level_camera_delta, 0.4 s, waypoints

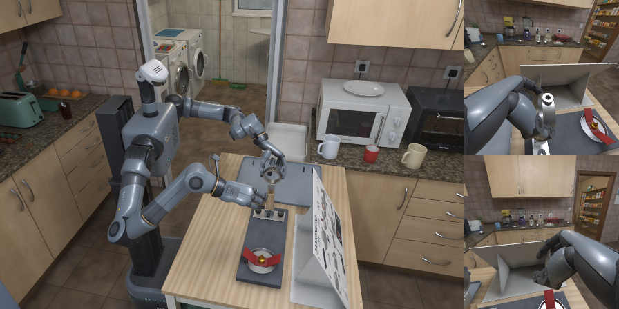R 84 705 773, 58 72 39, 74 -26 -62, 14, tips 16 25 123, 25 67 125, 6 44 74, -13 40 66. L 157 762 975, -12 77 -62, -99 -7 10, 42, tips 16 -7 124, 27 -85 125, 6 -45 63, -14 -43 56. Base. Camera 1005, 0 56 83, 100 0 0

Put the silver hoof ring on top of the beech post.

R500500500500500500499t500500500i500500500m500500500r500500499 L499508501500500500485t503481499i499519498m500500500r500500500 B500500500
